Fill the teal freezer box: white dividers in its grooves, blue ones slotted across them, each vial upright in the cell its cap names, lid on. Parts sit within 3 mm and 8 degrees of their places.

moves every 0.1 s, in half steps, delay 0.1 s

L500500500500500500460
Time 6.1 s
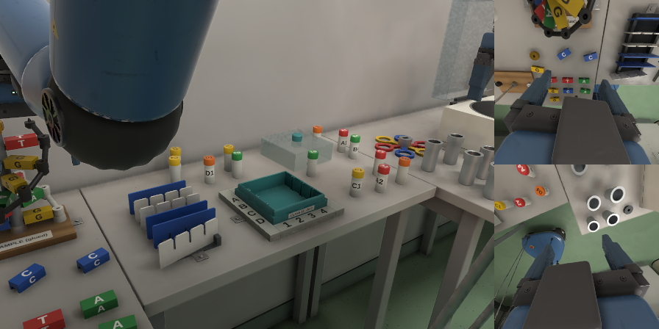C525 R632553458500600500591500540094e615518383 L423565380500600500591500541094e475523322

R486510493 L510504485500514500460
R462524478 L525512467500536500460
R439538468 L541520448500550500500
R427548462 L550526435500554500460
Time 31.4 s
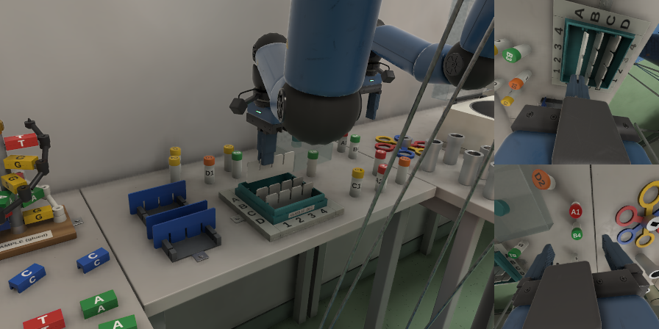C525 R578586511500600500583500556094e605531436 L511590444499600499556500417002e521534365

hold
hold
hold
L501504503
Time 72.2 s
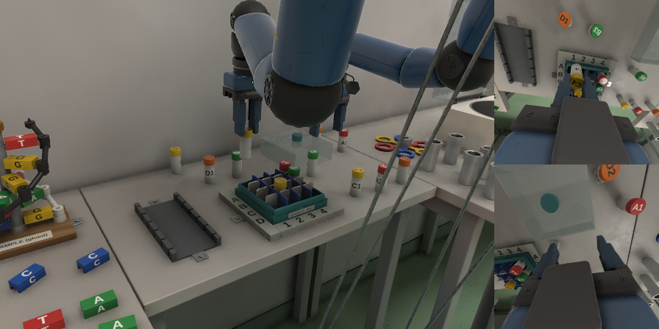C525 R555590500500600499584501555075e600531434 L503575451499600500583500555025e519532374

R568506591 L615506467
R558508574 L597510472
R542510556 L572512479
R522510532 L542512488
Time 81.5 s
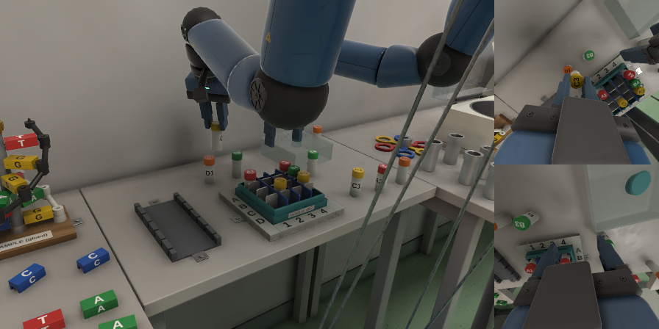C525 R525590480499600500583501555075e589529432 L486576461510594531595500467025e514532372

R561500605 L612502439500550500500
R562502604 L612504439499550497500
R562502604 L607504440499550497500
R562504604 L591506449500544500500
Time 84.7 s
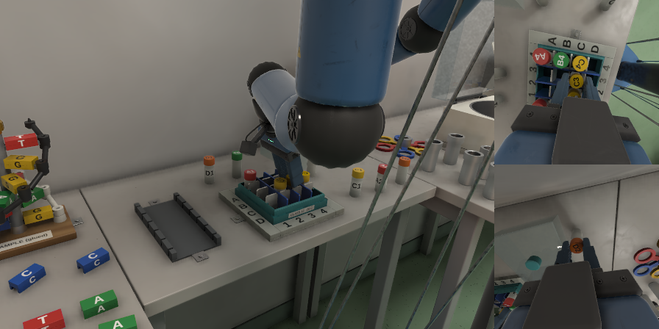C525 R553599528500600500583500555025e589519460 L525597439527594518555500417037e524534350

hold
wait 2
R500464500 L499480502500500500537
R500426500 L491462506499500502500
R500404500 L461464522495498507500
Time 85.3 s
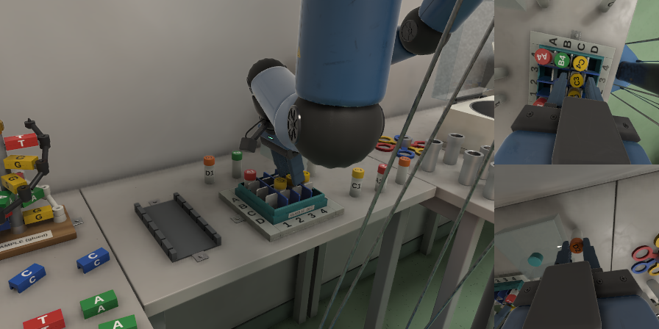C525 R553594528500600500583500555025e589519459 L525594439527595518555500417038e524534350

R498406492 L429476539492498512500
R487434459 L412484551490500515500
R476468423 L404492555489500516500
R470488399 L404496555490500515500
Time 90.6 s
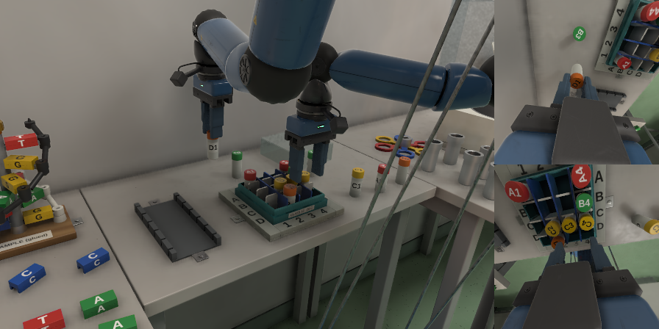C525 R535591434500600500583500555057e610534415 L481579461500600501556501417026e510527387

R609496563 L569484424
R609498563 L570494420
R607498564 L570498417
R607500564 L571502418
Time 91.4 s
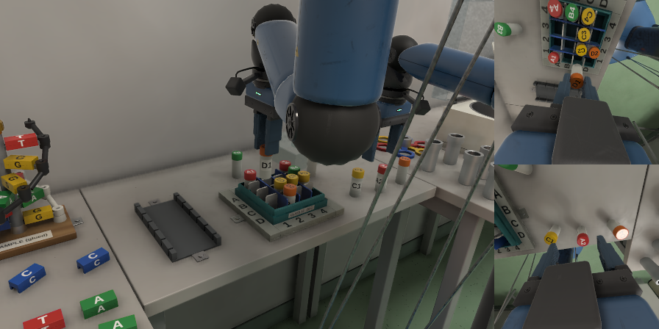C525 R582591462499600499583501556075e626531396 L512576428499600501556501417026e523534352

R589510554 L523514474
R565512540 L510512490
R536512525
R515512513 L500502500
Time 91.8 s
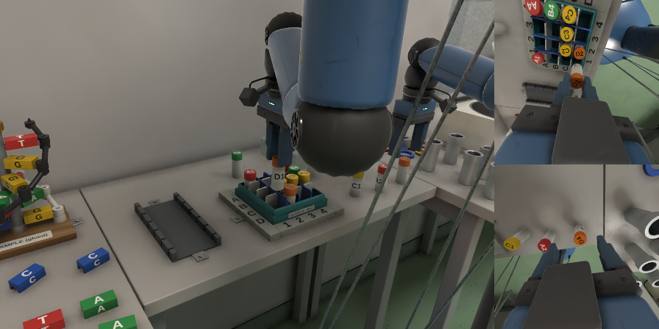C525 R599593472499600499583501556075e617532394 L516579423500600500556500417026e524534344

hold
hold
hold
R499516497500500500460 L499516502
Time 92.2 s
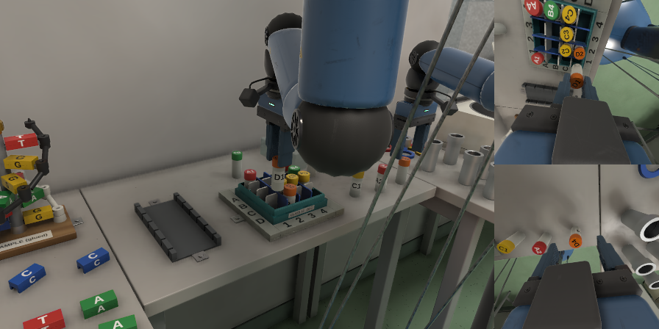C525 R600594473500600500583500556075e617532395 L516579423500600500556500417026e524534344

R499530497500500500460 L501532503
R500526500500500500460 L502544501
R500514500 L500548500
R500504500500500500460 L500548500
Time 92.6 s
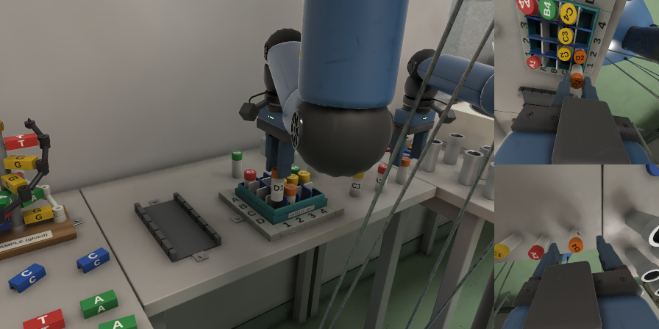C525 R600599473500600500583500556066e617532395 L516587423500600500556500417026e524534344

R501500498500500500460 L500546500
R500500500500500500460 L500538500
R500500500500500500465 L500526500
L500512500
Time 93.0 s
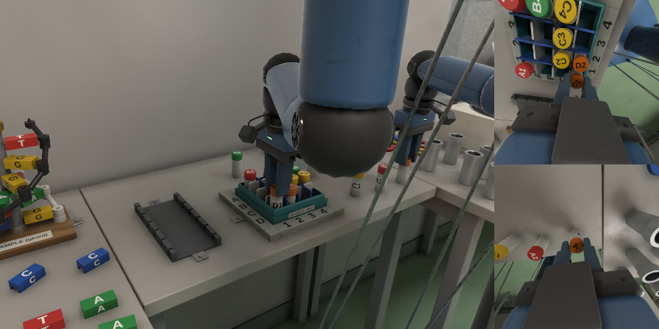C525 R600599473500600500583500556026e617532395 L516596423500600500556500417026e524533343

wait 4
L500500500500500500512
hold
hold
hold
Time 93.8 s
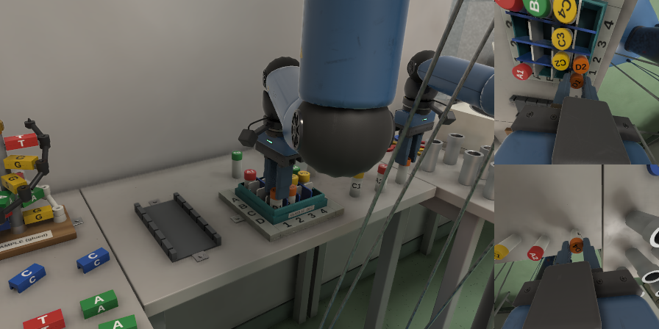C525 R600599473500600500583500556026e617532395 L516597423500600500556500417026e524533343

hold
hold
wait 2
R498462499 L499486497
R495426497 L495472489
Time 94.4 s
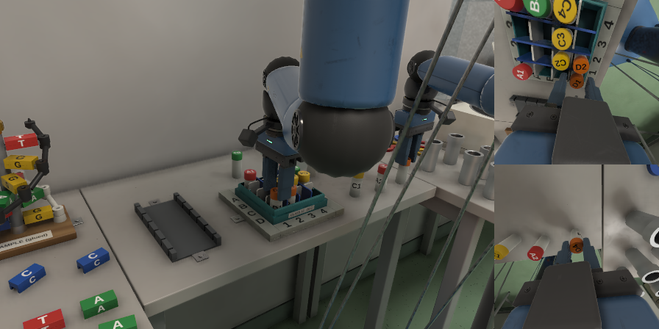C525 R600599473500600500583500556026e617532395 L516597423500600500556500417038e524533343

R482408490 L473470457
R466408479 L448472423
R442432465 L436476402
R421464453500500500500 L436482400
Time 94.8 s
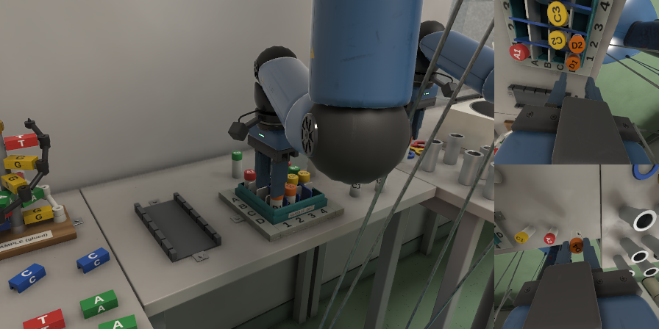C525 R596581471500600500583500556026e618532394 L510591414500600500556500417038e527532336

R410484448 L447486415
R404494446 L460488438
R401498446 L477498467
R401500446 L491506489
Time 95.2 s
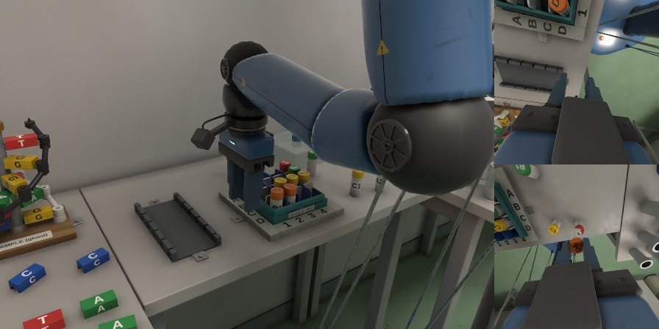C525 R577576459501600501583499556026e626532398 L499587396500600501556500417038e539528327

R399500445 L497508498
R400502444
R400504444 L498500499
R403506443499502502500
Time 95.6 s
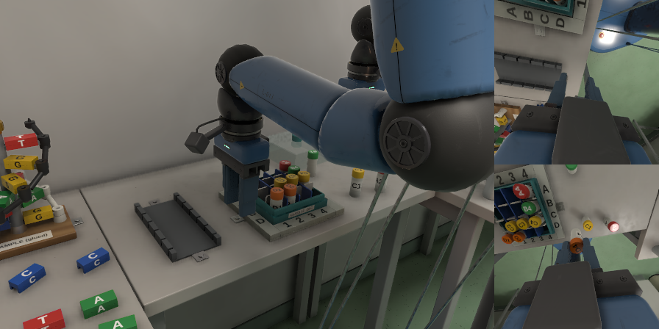C525 R556576448501600501583499556026e624533408 L498588395500600500556500417038e540528327

R418508453
R439512465
R465512481
R487510494
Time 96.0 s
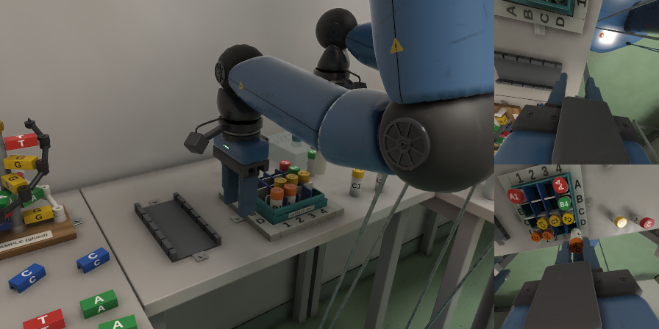C525 R539578438500600501583499555026e614534414 L498588394500600500556500417038e540528327

R498506499
hold
hold
hold
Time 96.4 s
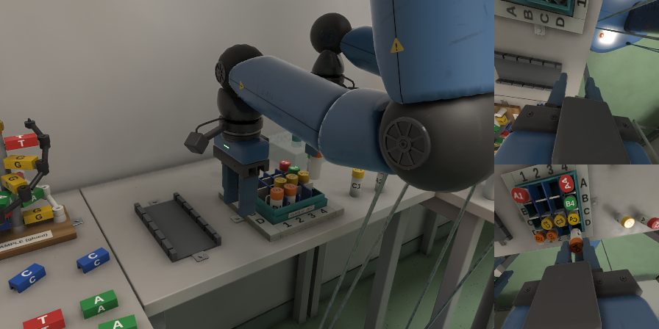C525 R537579437500600500583500555026e613534414 L498588394500600500556500417038e540528327

R500516500
R500532500
R502542501
R502548501
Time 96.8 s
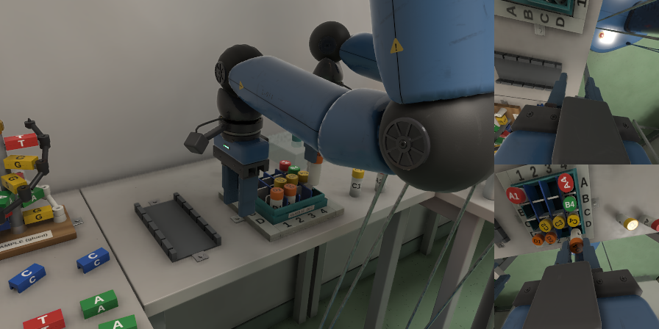C525 R537584437500600500583500555026e613534414 L498588394500600500556500417038e540528327

R500550500
R500546500
R500536500
R501526498
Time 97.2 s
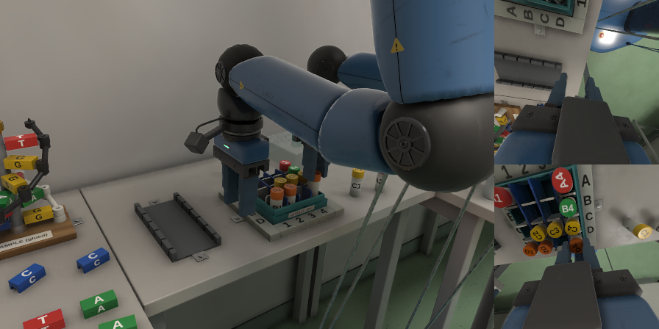C525 R537595437500600500583500555026e614534414 L498588394500600500556500417038e540528327

R501514498
hold
hold
R500500500500500500512
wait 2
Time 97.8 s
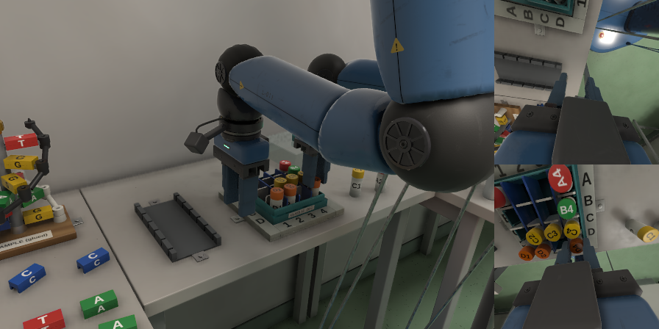C525 R537597437500600500583500555026e614534414 L498588394500600500556500417038e540528327

hold
hold
hold
hold
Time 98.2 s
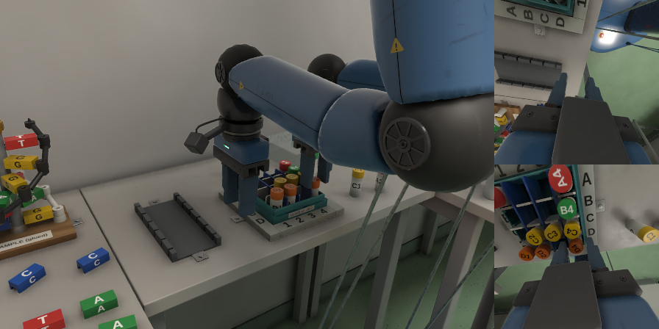C525 R537597437500600500583500555038e614534414 L498588394500600500556500417038e540528327

hold
R502484501500500500537
R510470507500498500500
R540468527500488500500
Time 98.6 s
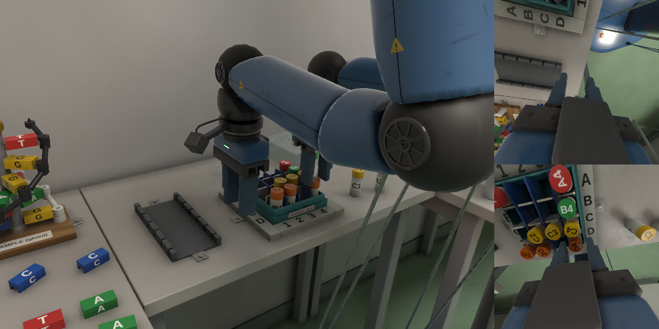C525 R538595437500600500583500555038e614534414 L498588394500600500556500417038e540528327

R571474549500480500500
R590486560500476500500
R593498562500476500500
R582506554501478498500
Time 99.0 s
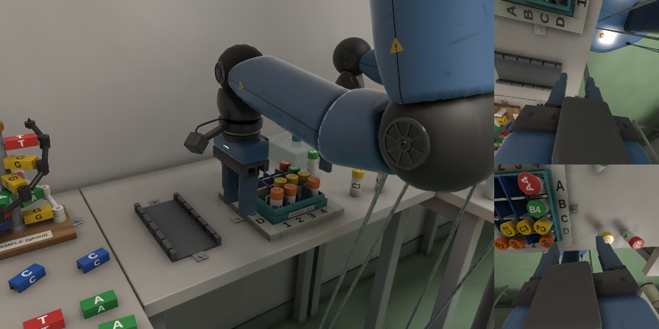C525 R553591448499600500574501567075e622534410 L498588394500600500556500417038e540528327

R563512543501482498500
R533514525501488498500
R513514509
R503510502
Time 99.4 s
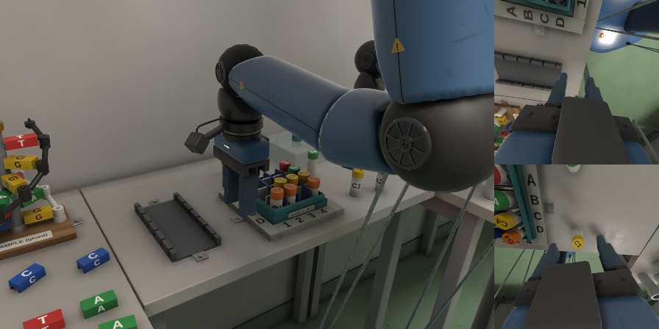C525 R564593455500600499566501575075e625533404 L498588394500600500556500417038e540528327

hold
hold
R500500500
hold
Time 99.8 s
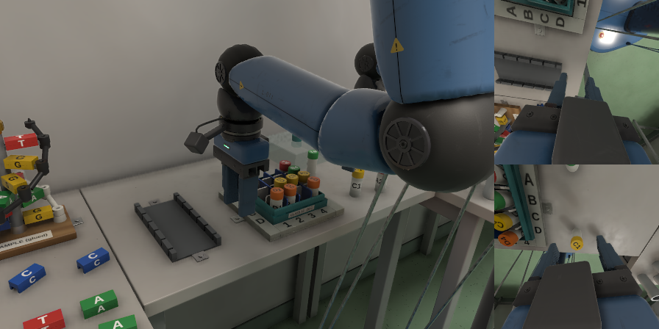C525 R565594455500600500566500575075e625533404 L498588394500600500556500417038e540528327

hold
R498516499500500500460
R498530499500500500460
R500526500500500500460
R501514498500500500460
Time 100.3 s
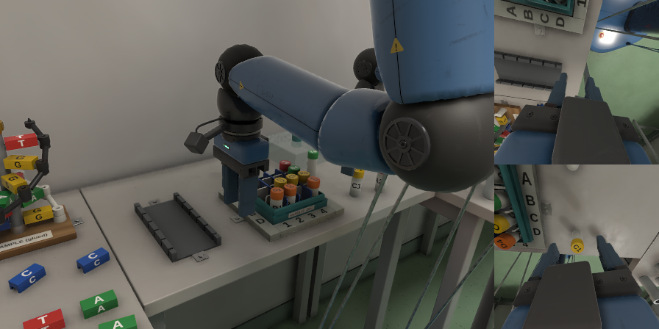C525 R564597455500600500566500575071e625533404 L498588394500600500556500417038e540528327

R500504500502500501460
R500500500500500500460
R500500500500500500465
hold
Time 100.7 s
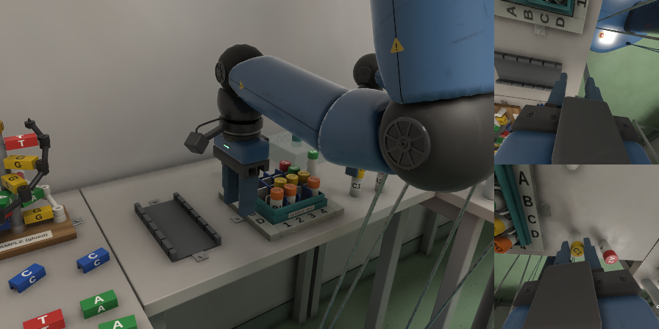C525 R564599455500600500566500575026e625533404 L498588394500600500556500417038e540528327

hold
hold
R498464499
R495426497500498500500
R482406490500492500500
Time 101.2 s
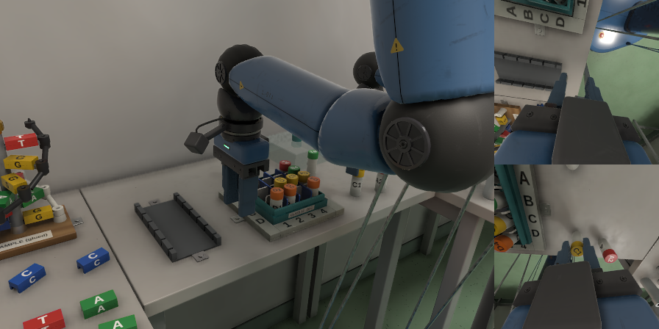C525 R564596455500600500566500575025e625533404 L498588394500600500556500417038e540528327

R465406483500484500500
R440432474498478499500
R417464465498476499500
R403484457500476500500
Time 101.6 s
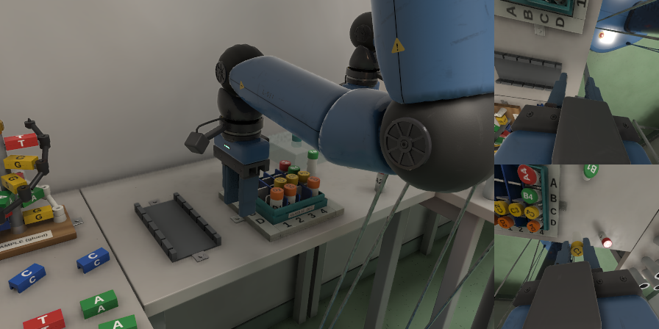C525 R557578451500600501558499582025e622533408 L498588394500600500556500417038e540528327

R399492457499476502500
R398496454499474502500
R398498454499474502500
R398502454499476502500
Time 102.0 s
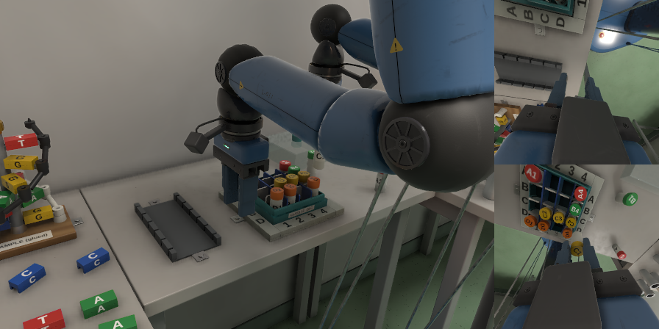C525 R536576442500600501541499591025e609534416 L498588394500600500556500417038e540528327

R400504455499476502500
R414506463499478502500
R434508472500482500500
R463510484500490500500
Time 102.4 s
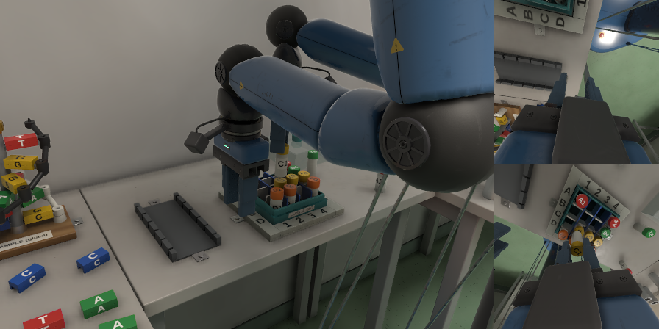C525 R515577432500600500525500597025e592532418 L498588394500600500556500417038e540528327

R487510494499496502500
R498508499
hold
hold
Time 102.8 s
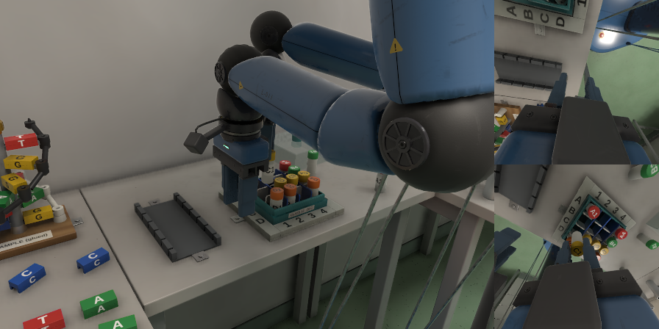C525 R510579430500600500520500598025e588531418 L498588394500600500556500417038e540528327

R500500500
hold
hold
R502516501
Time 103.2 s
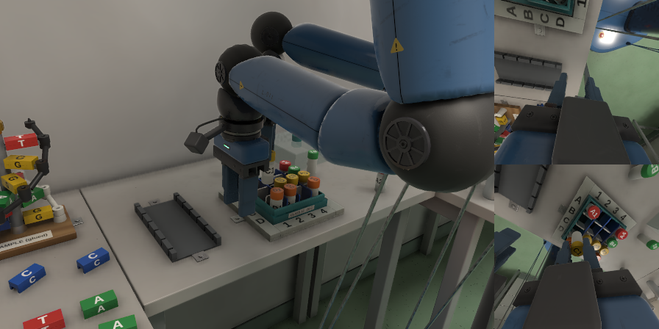C525 R510579430500600500520500598025e588531418 L498588394500600500556500417038e540528327

R503532502
R502542501
R500548500
R501550498
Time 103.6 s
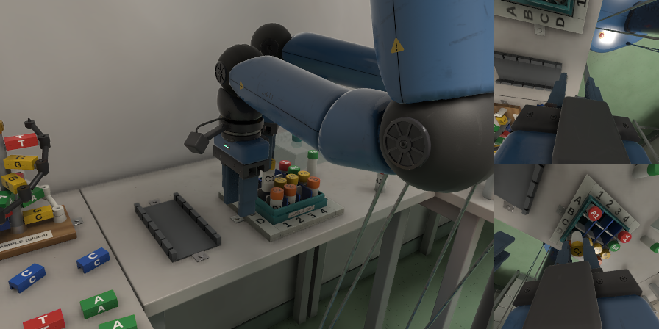C525 R510585430500600500520500598025e589531418 L498588394500600500556500417038e540528327

R501548498
R500538500
R502526501
R502512501
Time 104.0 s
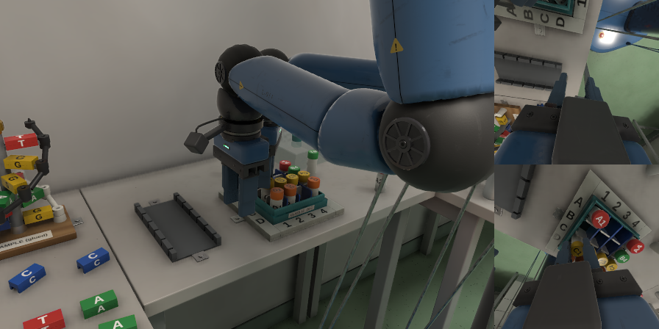C525 R510596430500600500520500598025e589531418 L498588394500600500556500417038e540528327

hold
R500500500
hold
R500500500500500500513
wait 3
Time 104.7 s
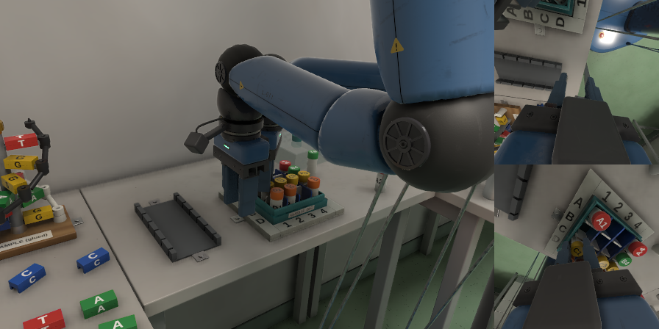C525 R510597430500600500520500598025e589531418 L498588394500600500556500417038e540528327

hold
hold
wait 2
R503484499500500500537
R509470504
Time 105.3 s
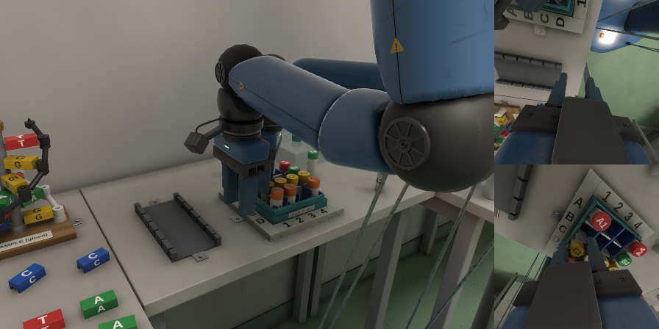C525 R510597430500600500520500598038e589531418 L498588394500600500556500417038e540528327

R539470517500494500500
R576480531500488500500
R598488538500486500500
R603492542500486500500
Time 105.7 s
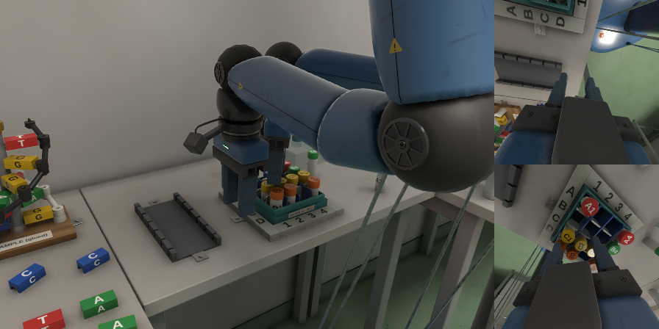C525 R519592434500600500515500599065e597533418 L497588394500600500556500417038e540528327

R603494542501486498500
R603498542501486498500
R601500540501488498500
R601500540501488498500
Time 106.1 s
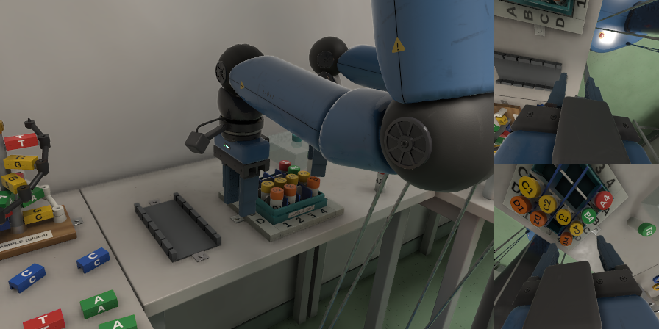C525 R541590443500600500505500600075e615534413 L498588394500600500556500417038e541528327

R601502543501486498500
R603504544501486498500
R603506542500486500500
R598506541502486501500
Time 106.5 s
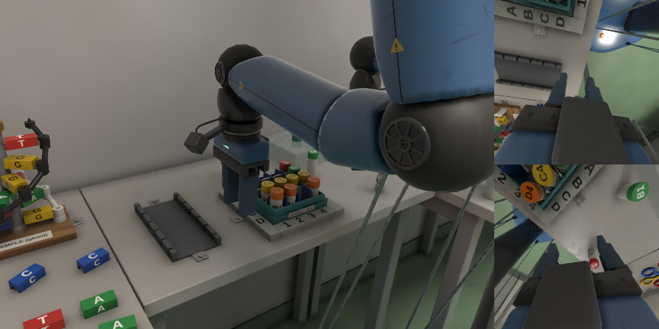C525 R563591452500600500495500600075e626532404 L498588394500600500556500417038e540528327

R583510535503488499500
R562512526502490497500
R536512515
R514512507501498498500
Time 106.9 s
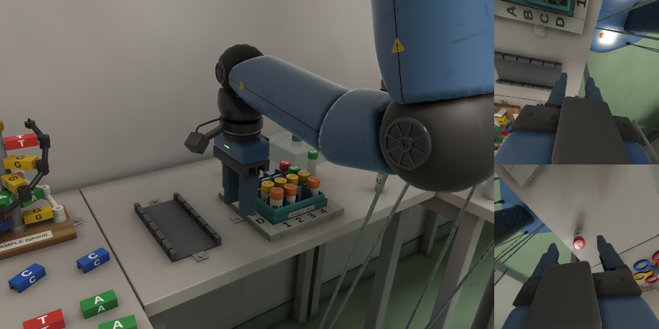C525 R581592460499600500486500599075e627531394 L498588394500600500556500417038e540528327

hold
hold
R500500500
hold
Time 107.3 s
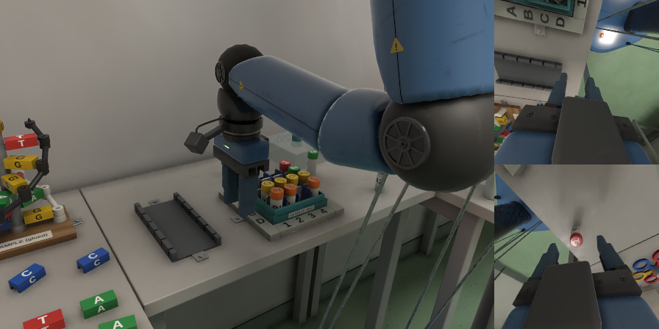C525 R583594461500600500485500599075e626531393 L498588394500600500556500417038e540528327

R500502500500500500460
R498516499500500500460
R498528499500500500460
R498524499
R498514499
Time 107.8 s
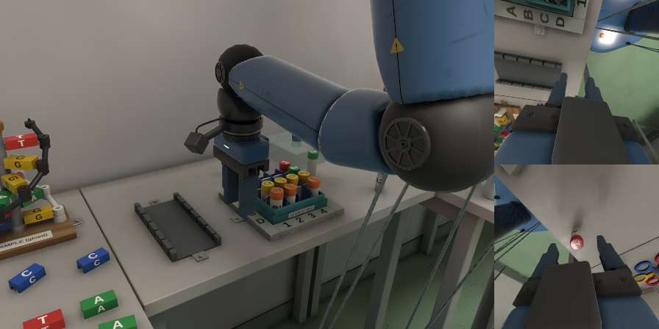C525 R583597460500600500485500599075e626531393 L498588394500600500556500417038e540528327

R500506500500500500460
R500502500500500500460
R500500500500500500465
hold
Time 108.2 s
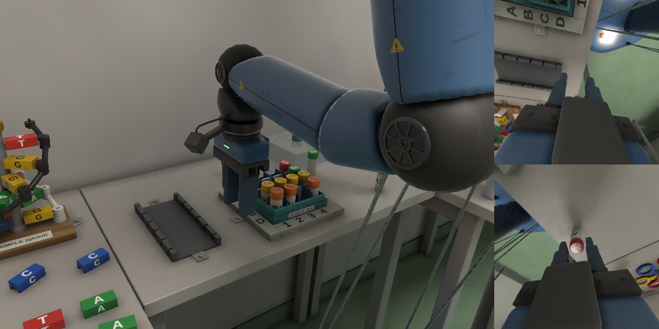C525 R583599460500600500485500599035e626531394 L498588394500600500556500417038e540528327

hold
hold
R498462499
R494426498
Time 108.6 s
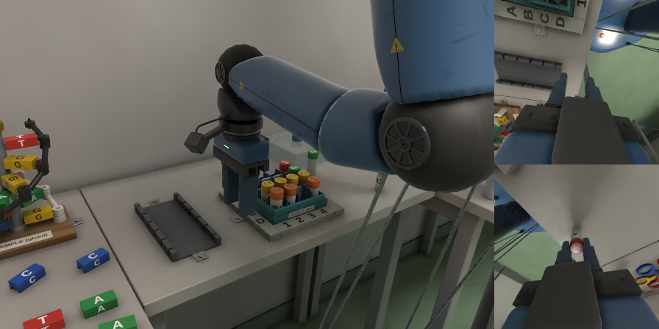C525 R583599460500600500485500599025e626531394 L498588394500600500556500417038e540528327

R481408496500494500500
R461406493500488500500
R434432491498484499500
R407466487498484499500
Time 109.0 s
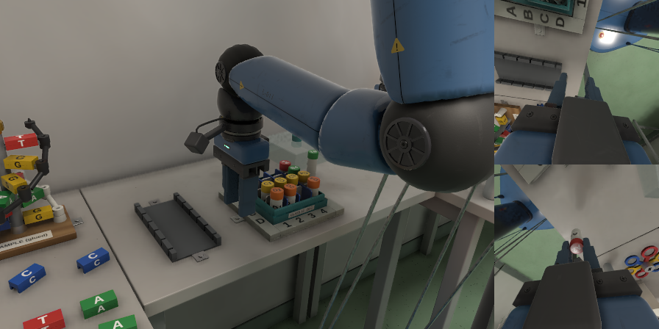C525 R578581459500600501481499598025e627531396 L498588394500600500556500417038e540528327

R392484484499482502500
R388492483499482502500
R386496482499482502500
R383498480499482502500
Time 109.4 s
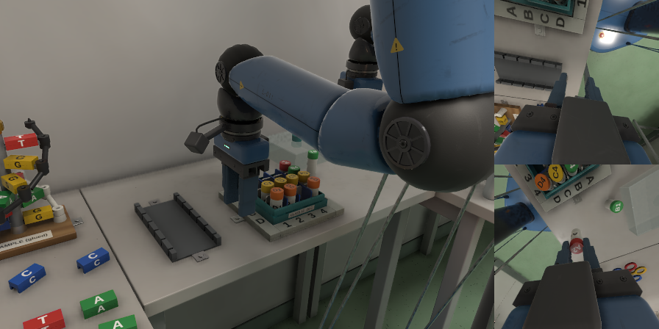C525 R557576456501600500468500595025e619534409 L498588394500600500556500417038e540528327

R384500481499482502500
R384500481500484500500
R384502481500484500500
R389506482499482502500
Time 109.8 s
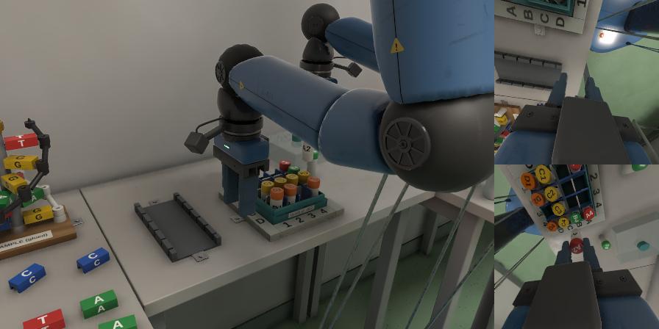C525 R532576452501600500456500590025e602534419 L498588394500600500556500417038e540528327

R406508484499484502500
R430510488499488502500
R460510494501492503500
R485510497
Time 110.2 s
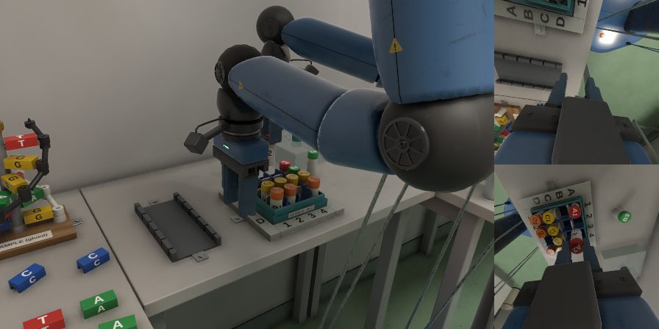C525 R512578449501600500446501584025e586530423 L497588394500600500556500417038e540528327

hold
hold
hold
R499500502
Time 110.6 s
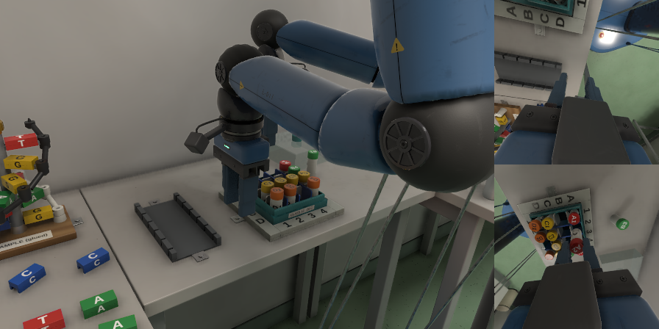C525 R510579448500600500445500583025e585530423 L498588394500600500556500417038e540528327

R499502502
R500516500
R500530500
R500542500
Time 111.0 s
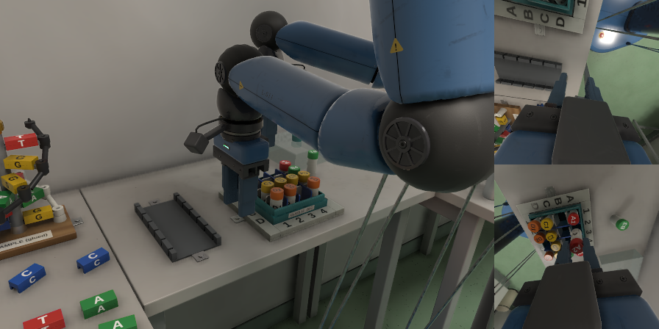C525 R510581448500600500445500583025e585530423 L498588394500600500556500417038e540528327

R500548500
R500550500
R500548500
R500538500
